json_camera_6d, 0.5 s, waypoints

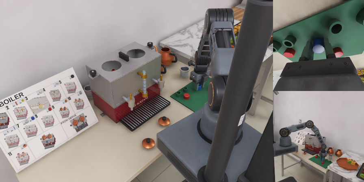R 351 -29 1343, 5 77 63, 85 -37 39, 33. Base. Camera 1604, -5 -77 -63
{"arm": {"position": [0.351, -0.029, 1.343], "rotation": [-0.533, -0.515, 0.671, 0.845, -0.368, 0.388], "gripper": 0.033}, "base": [0.000, 0.000, 0.000]}

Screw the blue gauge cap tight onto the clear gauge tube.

{"arm": {"position": [0.339, -0.061, 1.310], "rotation": [-0.617, -0.473, 0.630, 0.786, -0.419, 0.455], "gripper": 0.000}, "base": [0.000, 0.000, 0.000]}
